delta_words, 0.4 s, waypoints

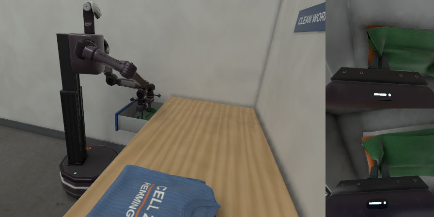R -137 670 1513, 0 100 0, 28 0 96, 9. L -80 670 1709, 0 100 0, -28 0 -96, 6. Base. Camera 1372, 2 36 93, 100 -7 0

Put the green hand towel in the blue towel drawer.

R left 2 down 8 near 4 tipaway 0 close 3 L right 2 down 8 away 4 tipleft 1 close 2 B499500500
